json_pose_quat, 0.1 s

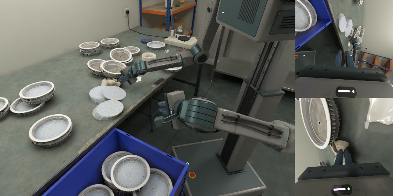R 599 -409 784, 66 -43 -62, -52 34 -78, 7. L 462 172 1003, 24 -83 -51, 10 -50 86, 12. Camera 607 657 1412, -15 -79 -59, -98 19 -1
{"right": {"position": [0.599, -0.409, 0.784], "rotation": [0.208, -0.429, 0.792, -0.381], "gripper": 0.007}, "left": {"position": [0.462, 0.172, 1.003], "rotation": [0.488, 0.863, 0.104, 0.078], "gripper": 0.012}}

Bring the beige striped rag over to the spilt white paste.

{"right": {"position": [0.568, -0.397, 0.785], "rotation": [0.213, -0.427, 0.787, -0.390]}}
